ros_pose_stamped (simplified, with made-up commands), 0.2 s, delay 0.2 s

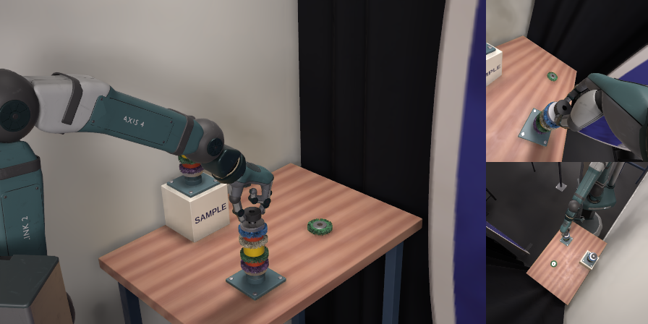R 417 -287 169, 9 7 -99, 64 -77 0, 17, tips 15 26 124, 16 70 125, 6 45 63. Base. Camera -677 -455 847, 88 14 -46, 13 -99 -6
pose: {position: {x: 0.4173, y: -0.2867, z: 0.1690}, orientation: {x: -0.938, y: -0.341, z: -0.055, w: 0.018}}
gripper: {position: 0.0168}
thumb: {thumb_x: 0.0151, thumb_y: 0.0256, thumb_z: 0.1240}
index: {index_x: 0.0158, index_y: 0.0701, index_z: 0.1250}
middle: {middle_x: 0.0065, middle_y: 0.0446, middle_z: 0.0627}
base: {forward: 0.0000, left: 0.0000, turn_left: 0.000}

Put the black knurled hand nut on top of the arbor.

pose: {position: {x: 0.4155, y: -0.2873, z: 0.1689}, orientation: {x: -0.950, y: -0.300, z: -0.081, w: 0.025}}
gripper: {position: 0.0015}
thumb: {thumb_x: 0.0162, thumb_y: 0.0371, thumb_z: 0.1212}
index: {index_x: 0.0170, index_y: 0.0573, index_z: 0.1220}
middle: {middle_x: 0.0065, middle_y: 0.0447, middle_z: 0.0626}
base: {forward: -0.0001, left: 0.0000, turn_left: 0.000}
